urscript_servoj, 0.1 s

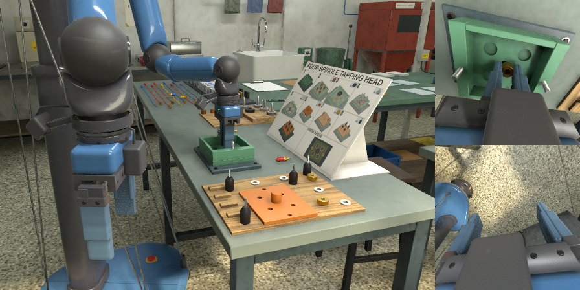R joints 70 27 79 0 -106 -70, 258 -698 156, 0 0 -100, 0 -100 0, 94. L joints -41 10 86 0 -96 62, 395 -59 53, 0 0 -100, 35 -94 0, 20. Torso joints 770. Base. Camera 412 -1113 415, -4 94 -33, 100 4 0
servoj([1.2179, 0.4742, 1.3741, -0.0003, -1.8483, -1.2179]) # right
rq_move(0) # right
servoj([-0.7202, 0.1706, 1.4973, -0.0058, -1.6678, 1.0780]) # left
rq_move(201) # left
set_torso([0.770])
set_base([0.000, 0.000, 0.0000])

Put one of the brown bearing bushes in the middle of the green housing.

servoj([1.2178, 0.4735, 1.3759, -0.0003, -1.8492, -1.2178]) # right
servoj([-0.7205, 0.1651, 1.5006, -0.0059, -1.6655, 1.0780]) # left
rq_move(255) # left
set_base([0.000, 0.000, -0.0001])
